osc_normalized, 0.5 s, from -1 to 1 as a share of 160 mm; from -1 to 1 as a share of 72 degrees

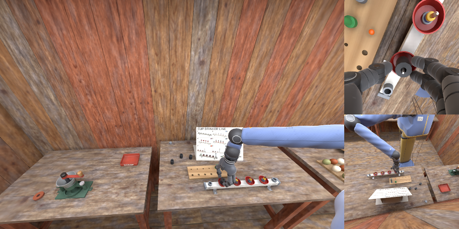R 518 -475 103, -3 1 -100, -98 -22 2, 33, tips 0 -28 177, 15 27 178, -15 27 178. Base. Camera 143 -31 881, 85 -20 -50, -23 -97 0

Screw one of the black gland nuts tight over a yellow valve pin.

[-0.011, 0.022, 0.000, 0.002, 0.002, 0.745, 0.57, 0.000, 0.000, 0.000, 0.000, 0.000, 0.000, 0.000, 0.000, 0.000, 0.000, 0.000, 0.000]
